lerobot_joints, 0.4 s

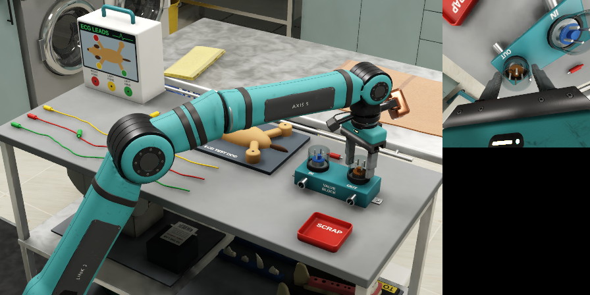R joints 27 27 63 0 90 -9, 827 -394 85, 0 0 -100, 32 95 0, 63. Camera -486 -1064 988, 66 56 -51, 64 -77 -1
{"j1.pos": 27.2, "j2.pos": 26.8, "j3.pos": 63.3, "j4.pos": 0.1, "j5.pos": 89.6, "j6.pos": -8.8, "grip.pos": 57}

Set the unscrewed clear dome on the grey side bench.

{"j1.pos": 27.3, "j2.pos": 26.8, "j3.pos": 63.3, "j4.pos": 0.3, "j5.pos": 89.5, "j6.pos": -11.5, "grip.pos": 40}
